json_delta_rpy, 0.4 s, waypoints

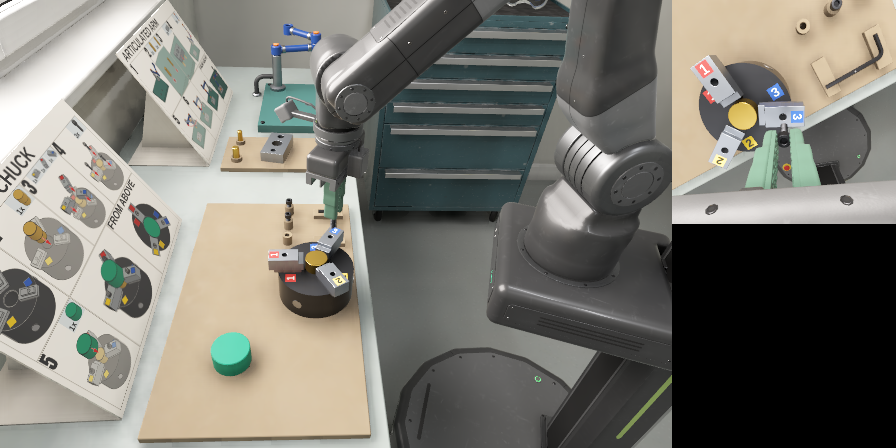R 445 121 157, 1 0 -100, -9 -100 0, 11. Base. Camera 275 678 602, 22 -74 -64, -95 -31 4

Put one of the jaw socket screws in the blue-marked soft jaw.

{"arm": {"position": {"x": -3.6, "y": 2.2, "z": -9.6}, "rotation": {"roll": 0.1, "pitch": 0.6, "yaw": 1.8}, "grip": 0.00}, "base": {"forward": -0.1, "left": 0.0, "turn_left": 0.0}}
